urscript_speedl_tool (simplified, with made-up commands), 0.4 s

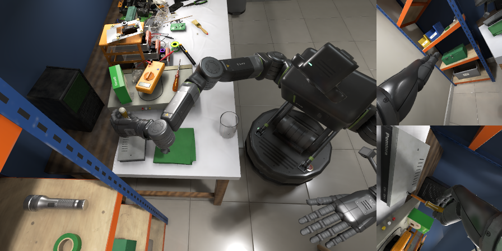R -284 645 432, -37 29 88, -91 11 -41, 14, tips 16 31 124, 22 59 125, 5 60 124, -12 59 121, -27 58 110. L 318 651 80, -39 91 -16, 84 42 34, 30, tips 56 -104 75, 27 -144 97, 5 -154 101, -18 -145 98, -39 -121 88. Camera 1530, -6 86 51, 100 7 0

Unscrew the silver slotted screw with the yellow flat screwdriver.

right: speedl(in_tool([0.002, -0.006, -0.002, -0.88, -0.10, -0.27]), a=5)
right: rq_move(255)
right: set_thumb([0.000, 0.000, 0.000])
right: set_index([0.000, 0.000, 0.000])
right: set_middle([0.000, 0.000, 0.000])
right: set_ring([0.000, 0.000, 0.000])
right: set_little([0.000, 0.000, 0.000])
left: speedl(in_tool([0.000, 0.000, 0.000, 0.00, 0.00, 0.00]), a=5)
left: rq_move(174)
left: set_thumb([0.000, 0.000, 0.000])
left: set_index([0.000, 0.000, 0.000])
left: set_middle([0.000, 0.000, 0.000])
left: set_ring([0.000, 0.000, 0.000])
left: set_little([0.000, 0.000, 0.000])
